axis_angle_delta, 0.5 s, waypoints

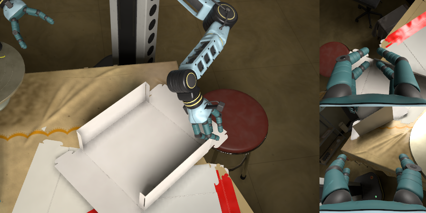R 408 -42 900, -1 85 -52, 89 -23 -39, 112, tips 19 -66 131, 19 66 131, -19 66 131, -19 -66 131. L 356 671 850, -10 58 -81, 99 17 0, 16, tips 19 16 131, 19 -16 131, -19 -15 131, -19 16 131. Camera 1029 861 1849, -52 -31 -80, -57 82 6

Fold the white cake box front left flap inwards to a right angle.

right position: 0.0 0.0 0.0; rotation: 0.75 -0.66 -0.07 0.1
left position: -0.2 -1.6 7.8; gripper: 5.7; thumb: 0.0 2.2 0.0; index: 0.0 -2.2 0.0; middle: 0.0 -2.3 0.0; ring: 0.0 2.3 0.0
